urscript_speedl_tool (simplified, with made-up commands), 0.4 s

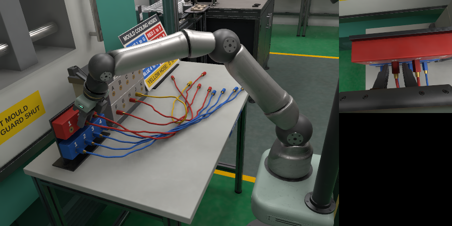R -311 515 834, -46 86 20, 40 0 92, 29. Base. Camera 664, -4 52 85, 100 8 0

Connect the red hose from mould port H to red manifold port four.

speedl(in_tool([-0.009, 0.086, -0.099, -0.09, -0.01, 0.16]), a=5)
rq_move(188)
set_base([0.000, 0.000, 0.000])
